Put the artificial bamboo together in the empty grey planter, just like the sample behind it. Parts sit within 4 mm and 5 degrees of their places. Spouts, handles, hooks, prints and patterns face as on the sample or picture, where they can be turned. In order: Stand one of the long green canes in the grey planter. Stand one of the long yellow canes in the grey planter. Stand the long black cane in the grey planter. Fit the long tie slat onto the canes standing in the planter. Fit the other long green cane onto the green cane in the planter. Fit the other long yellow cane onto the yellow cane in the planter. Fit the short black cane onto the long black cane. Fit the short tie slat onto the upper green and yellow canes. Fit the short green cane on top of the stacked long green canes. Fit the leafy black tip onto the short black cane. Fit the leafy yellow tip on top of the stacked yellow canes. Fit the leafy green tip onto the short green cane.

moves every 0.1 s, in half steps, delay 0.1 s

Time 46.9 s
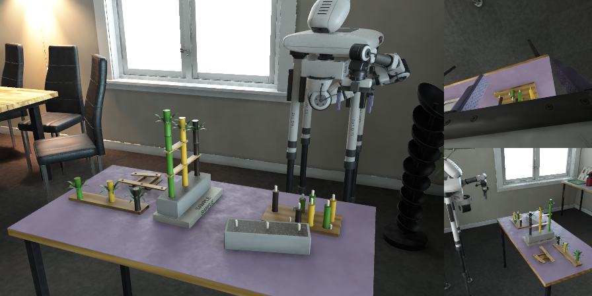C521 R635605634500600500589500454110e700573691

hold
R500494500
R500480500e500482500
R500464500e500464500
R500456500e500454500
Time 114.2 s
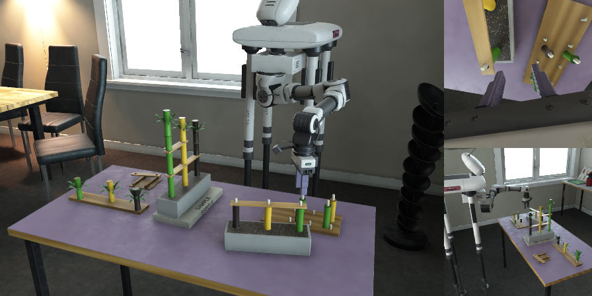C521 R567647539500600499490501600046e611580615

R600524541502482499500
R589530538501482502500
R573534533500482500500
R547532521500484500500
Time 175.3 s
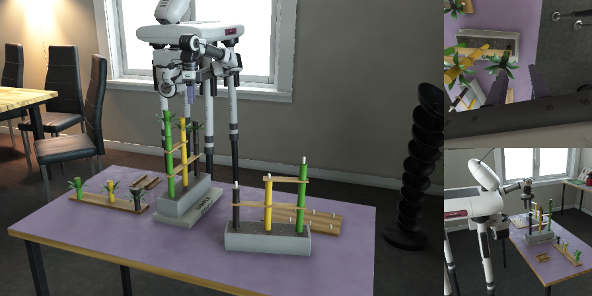C521 R468594634500600499514501599035e512566707

B500476500
B499480500
B499483500
B500486500
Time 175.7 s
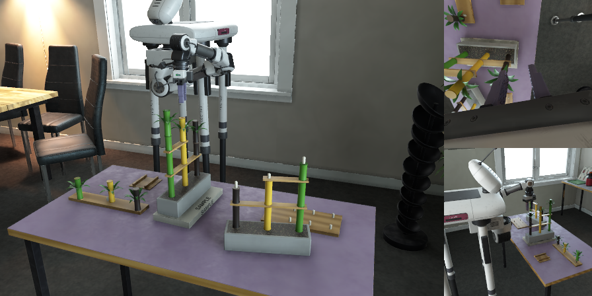C521 R459594639500600499514501599035e503566712

B500488500
B500492500
B500495500
hold
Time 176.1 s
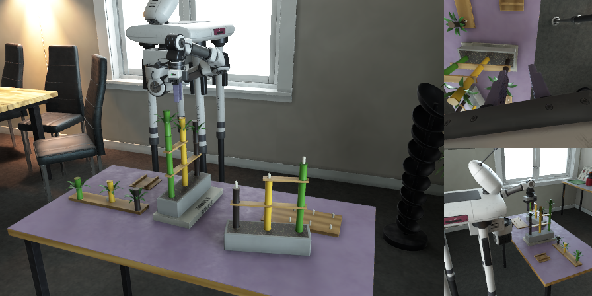C521 R454594641500600499514501599035e498566715

hold
hold
hold
R494506492
R487516480
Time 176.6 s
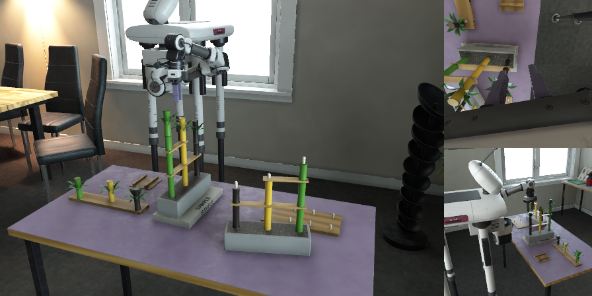C521 R454594641500600499514501599035e498566715

R476530461
R465542444502500499500
R455554429
R448560421
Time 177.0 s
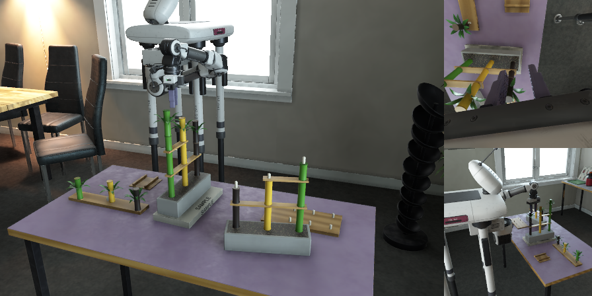C521 R450599634500600500514500599035e495567707

R448562419
R447562417
R447562417
R447564417
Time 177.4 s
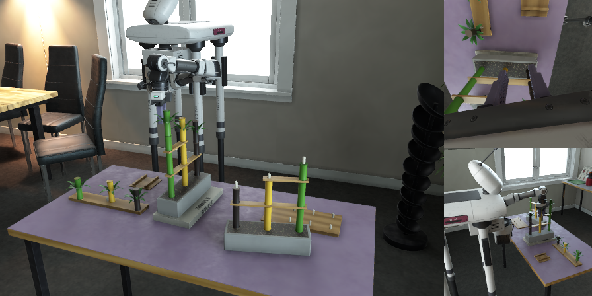C521 R439612617500600501514499599035e486572691

R450566420
R451570422
R453574425
R455580429
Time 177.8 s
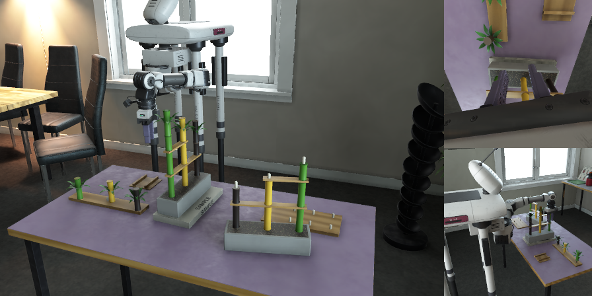C521 R428626601500600501514499599035e474579677

R458586436
R465592444
R474592457
R483584471
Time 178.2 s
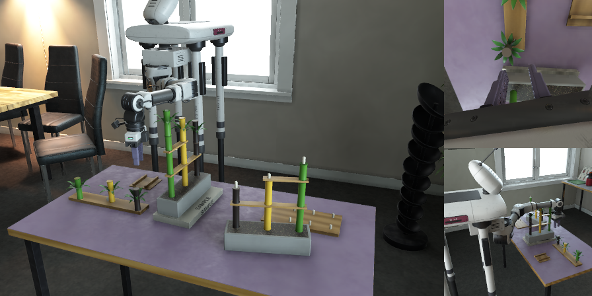C521 R419643587500600501514499599035e461588667

R492562484
R498540492
R499518498
R500506500
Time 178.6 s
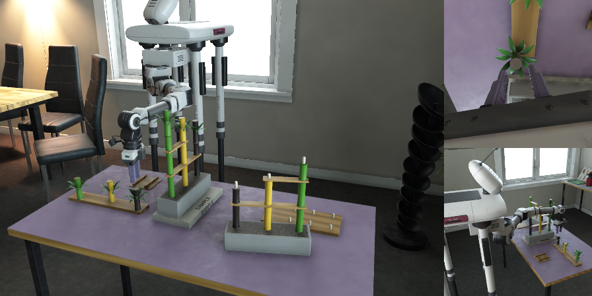C521 R417657583500600500514500599035e456595664

hold
hold
R499512498
R499524498
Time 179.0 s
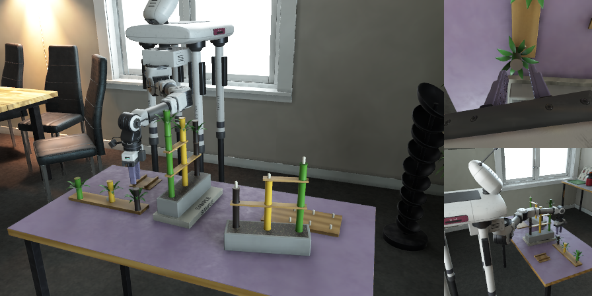C521 R417658583500600500514500599035e457596664

R499542498
R498550496
R499544498
R499528498
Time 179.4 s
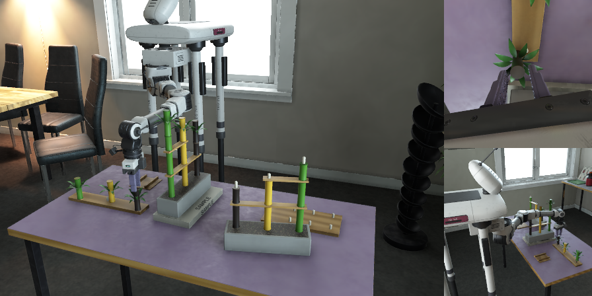C521 R416667583500600500514500599035e456599664

R500512500
hold
hold
R500500500500500500465
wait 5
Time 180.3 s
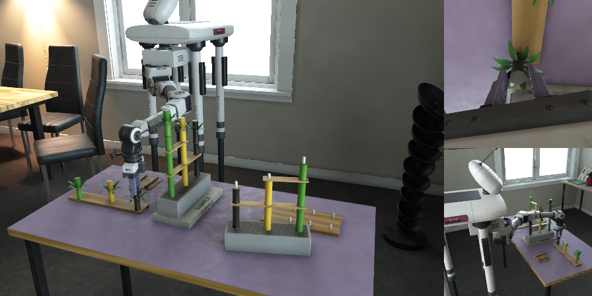C521 R416669582500600500514500599035e455601664

hold
hold
hold
hold
R500490500
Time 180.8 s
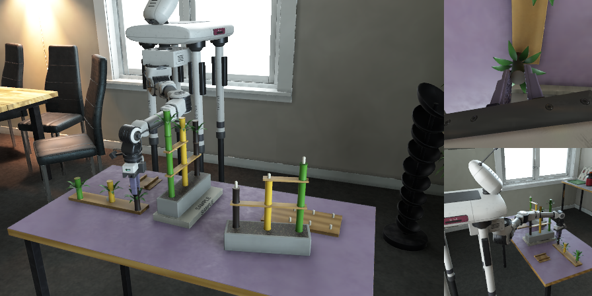C521 R416669582500600500514500599022e455601664

R500476500
R500452500
R496430502
R489410505
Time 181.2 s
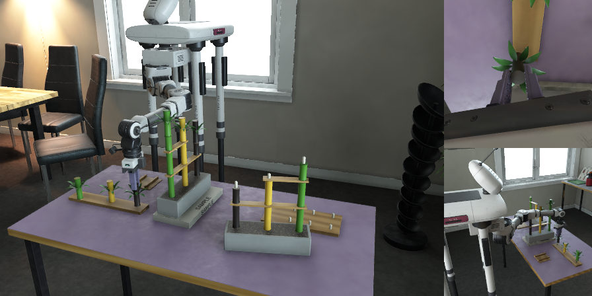C521 R416662582500600500514500599022e456599664

R483398506
R478394509
R474396511500502500500
R473398514
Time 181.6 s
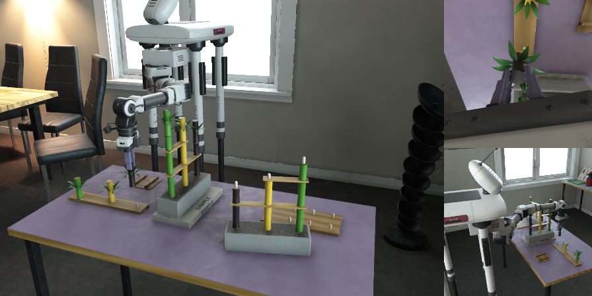C521 R413642584500600500514500599022e455588664

R471396513500502500500
R471396513
R469398514500502500500
R469398514
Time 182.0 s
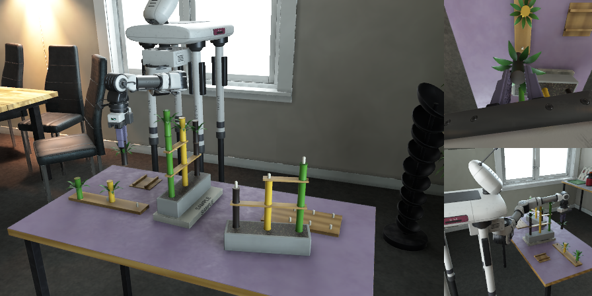C521 R407620587500600500515500599022e452578664

R471400513500502500500
R472408512
R477422512502502499500
R484446508502502499500
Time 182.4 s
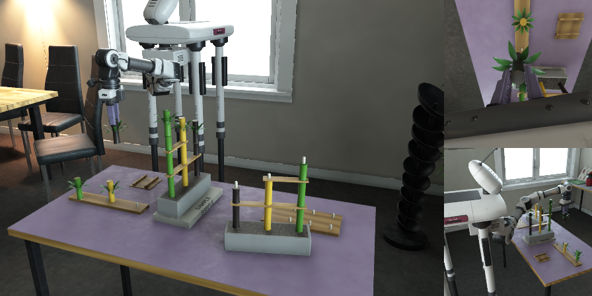C521 R401600590500600500516500599022e445568665

R488468504501502502500
R496486500
hold
hold
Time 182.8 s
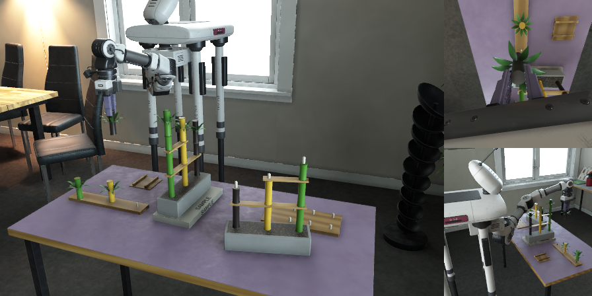C521 R399594590499600500517500598022e440564665

R500500500
hold
B502503500
B504508500
B507514500
B510519500
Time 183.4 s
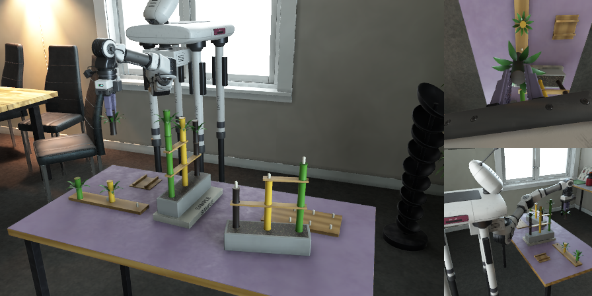C521 R400594589500600500518500598022e441564664

B514524500
B516529500
B518533500
B520537500
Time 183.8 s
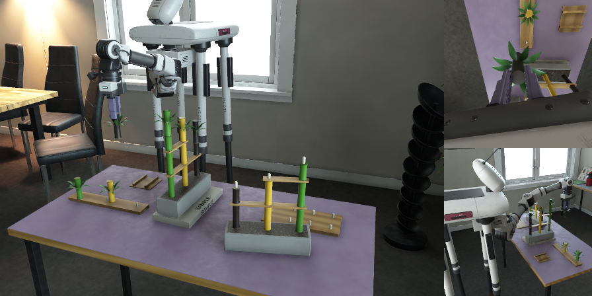C521 R407594579500600500518500598022e447564655

B522539501
B523542501
B524543500
B524544500
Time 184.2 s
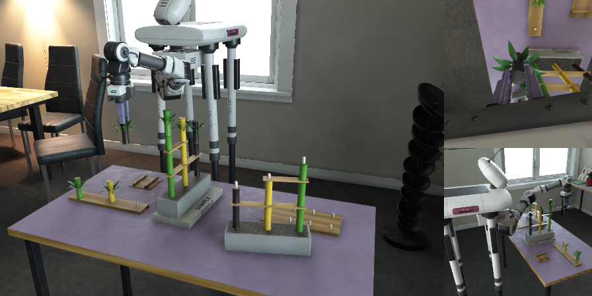C521 R418594563500600500517500598022e458564640

B524544500
B524544500
B523543500
B522541500
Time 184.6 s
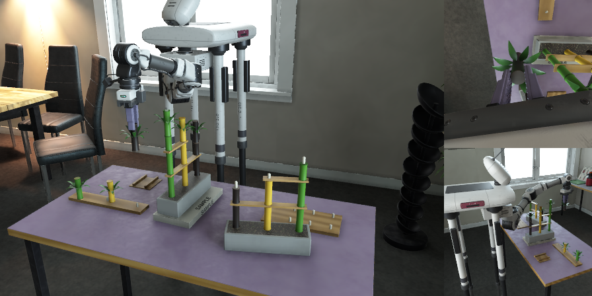C521 R430594546500600500517500598022e470564623

B520537500
B519534500
B516530501
B514525500
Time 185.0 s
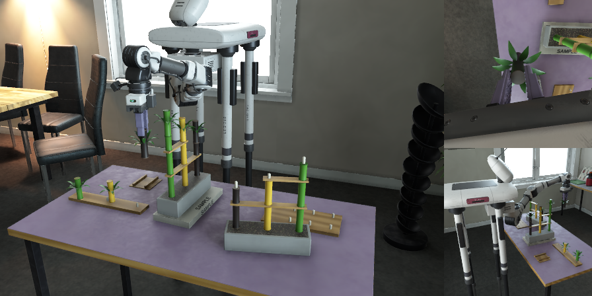C521 R440594531500600500517500598022e480564608

B511520500
B508515500
B505510500
hold
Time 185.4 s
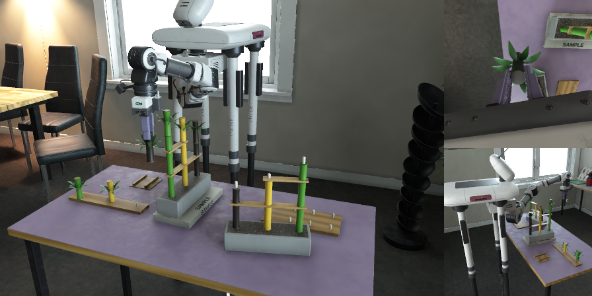C521 R445594524500600500517500598022e486564600

hold
hold
hold
hold
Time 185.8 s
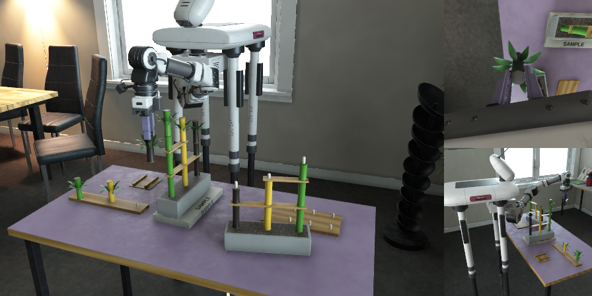C521 R445594524500600500517500598022e487564599

R512502501
R524502503
R550506506500502500500
R573510510
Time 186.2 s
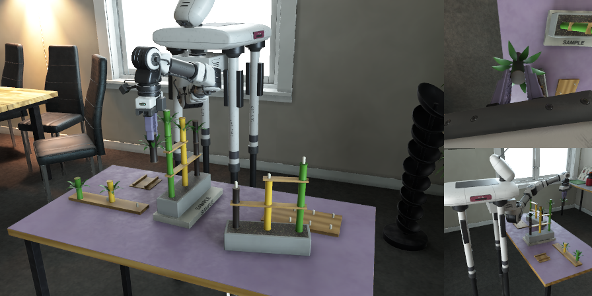C521 R449594524500600500517500598022e489564599

R594514513
R604514514
R608514514500502500500
R608514514
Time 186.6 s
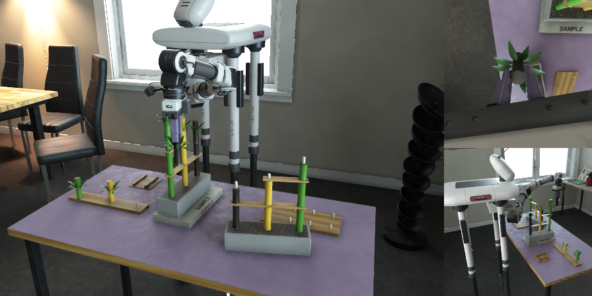C521 R468597526499600500518500598022e503565604

R608516514
R609516516
R609516516
R610514514500502500500
